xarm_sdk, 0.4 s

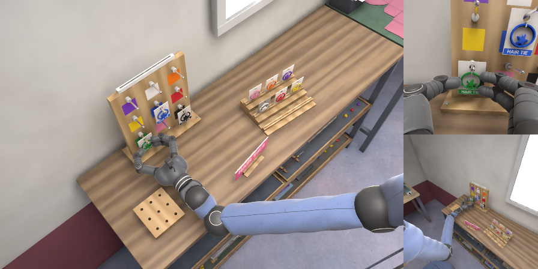R 900 -45 82, 98 -19 1, -19 -98 0, 34, tips 0 -30 158, 15 26 160, -15 27 160. Base. Camera 340 300 1069, 37 -41 -83, -79 -61 -5
arm.set_servo_cartesian([900.0, -44.8, 81.8, 12.3, -89.6, 156.6])
arm.set_gripper_position(189)
arm.move_thumb(0.0, -29.8, 158.3)
arm.move_index(15.2, 26.5, 160.4)
arm.move_middle(-15.2, 26.6, 160.0)
base.move(0.0, 0.0, 0.0)

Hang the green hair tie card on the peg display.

arm.set_gripper_position(211)
arm.move_thumb(0.0, -32.4, 158.5)
arm.move_index(15.2, 28.9, 160.3)
arm.move_middle(-15.2, 29.1, 159.9)
